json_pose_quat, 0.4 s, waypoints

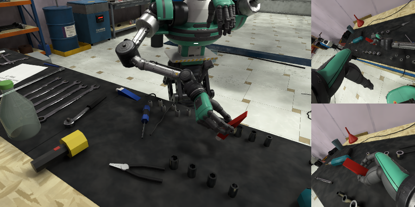R 671 -135 103, 53 69 -48, 79 -61 0, 26, tips 15 27 124, 23 68 125, 6 67 125, -10 43 56, -22 42 51. L 358 -70 332, 0 0 -100, -100 0 0, 96, tips 15 12 123, 21 -106 124, 4 -106 125, -13 -107 122, -28 -104 102. Camera 1126 -479 508, -83 19 -53, 22 98 1
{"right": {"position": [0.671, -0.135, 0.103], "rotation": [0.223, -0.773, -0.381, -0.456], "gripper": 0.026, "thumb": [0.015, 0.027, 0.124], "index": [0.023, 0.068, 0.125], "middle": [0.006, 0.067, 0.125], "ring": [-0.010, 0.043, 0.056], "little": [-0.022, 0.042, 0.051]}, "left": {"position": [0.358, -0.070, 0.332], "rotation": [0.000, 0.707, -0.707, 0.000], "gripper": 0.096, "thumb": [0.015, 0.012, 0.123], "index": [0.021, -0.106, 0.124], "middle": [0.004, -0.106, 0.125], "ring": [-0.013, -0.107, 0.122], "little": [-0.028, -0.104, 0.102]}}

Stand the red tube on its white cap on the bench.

{"right": {"position": [0.681, -0.143, 0.099], "rotation": [0.315, -0.674, -0.398, -0.537], "gripper": 0.012, "thumb": [0.016, 0.036, 0.121], "index": [0.023, 0.064, 0.124], "middle": [0.006, 0.062, 0.123], "little": [-0.021, 0.041, 0.051]}, "left": {"position": [0.358, -0.069, 0.332]}}
